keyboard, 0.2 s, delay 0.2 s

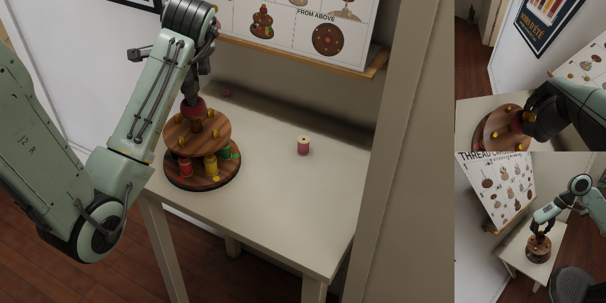R -122 586 777, 0 100 0, -12 0 99, 21, tips 18 36 148, 31 76 150, 8 76 150, -13 51 67. Camera 800, -5 70 71, 100 8 0

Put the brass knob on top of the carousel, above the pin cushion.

> e15 x15
